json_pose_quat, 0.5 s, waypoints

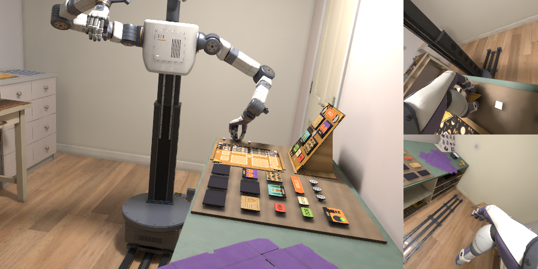R 478 -261 478, 0 0 -100, 100 0 0, 96, tips 15 -12 123, 21 106 124, 4 106 125, -13 107 122, -28 104 102. L 244 407 32, -2 -1 -100, 80 60 -2, 19, tips 15 -29 124, 23 -63 125, 6 -64 125, -10 -40 66, -21 -39 60. Base. Camera 2014 152 517, -96 3 -26, 1 99 10
{"right": {"position": [0.478, -0.261, 0.478], "rotation": [0.000, -0.708, -0.707, 0.000], "gripper": 0.096, "thumb": [0.015, -0.012, 0.123], "index": [0.021, 0.106, 0.124], "middle": [0.004, 0.106, 0.125], "ring": [-0.013, 0.107, 0.122], "little": [-0.028, 0.104, 0.102]}, "left": {"position": [0.244, 0.407, 0.032], "rotation": [0.004, -0.445, -0.895, 0.010], "gripper": 0.019, "thumb": [0.015, -0.029, 0.124], "index": [0.023, -0.063, 0.125], "middle": [0.006, -0.064, 0.125], "ring": [-0.010, -0.040, 0.066], "little": [-0.021, -0.039, 0.060]}, "base": [0.000, 0.000, 0.000]}

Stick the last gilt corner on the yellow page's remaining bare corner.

{"left": {"position": [0.246, 0.410, 0.052], "rotation": [0.003, -0.407, -0.914, 0.009], "gripper": 0.017, "thumb": [0.015, -0.031, 0.123], "index": [0.023, -0.064, 0.125]}, "base": [0.001, 0.000, 0.000]}
